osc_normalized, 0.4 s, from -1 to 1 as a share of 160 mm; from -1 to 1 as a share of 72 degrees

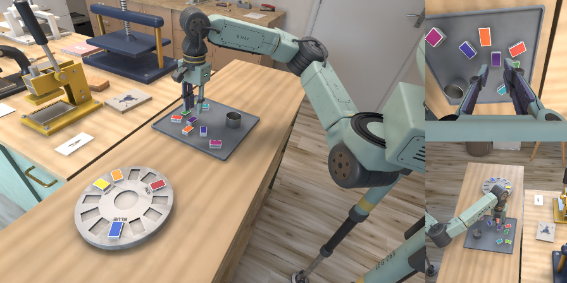R 714 -37 67, 0 0 -100, 99 -15 0, 31. Base. Camera 382 518 466, 32 -69 -64, -89 -46 5

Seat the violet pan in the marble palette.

[0.001, 0.004, -0.125, 0.000, 0.000, 0.000, 0.49, 0.000, 0.000, 0.000]
